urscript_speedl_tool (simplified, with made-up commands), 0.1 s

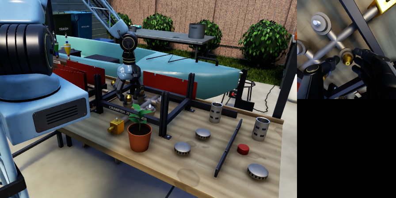R -85 452 993, -1 100 1, -95 0 -32, 42, tips 0 -32 176, 30 29 178, 0 33 178, -30 29 178. Base. Camera 544, 1 42 91, 100 -3 0

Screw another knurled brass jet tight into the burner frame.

speedl(in_tool([-0.001, 0.005, -0.004, -0.01, 0.00, -0.94]), a=5)
rq_move(189)
set_thumb([0.000, 0.000, 0.000])
set_index([0.000, 0.000, 0.000])
set_middle([0.000, -0.016, -0.002])
set_ring([0.000, 0.000, 0.000])
set_base([0.000, 0.000, 0.00])
